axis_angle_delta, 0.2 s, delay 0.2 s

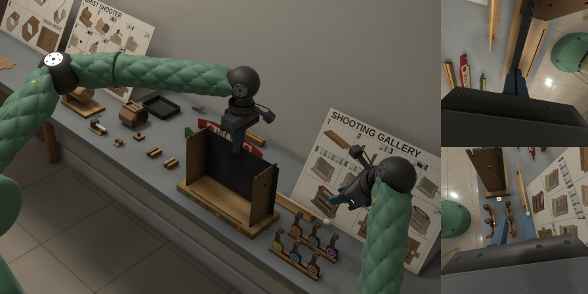R 830 -390 209, 18 64 -75, 98 -5 19, 29. L 836 -66 192, 0 0 -100, -100 5 0, 2. Base. Camera -215 -821 1124, 64 50 -58, 64 -77 4

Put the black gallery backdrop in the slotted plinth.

right position: 1.8 1.4 -2.1
left position: 0.0 0.0 0.7; rotation: 0.73 0.68 -0.05 0.1; gripper: 2.4
base: 0.0 0.0 0.0
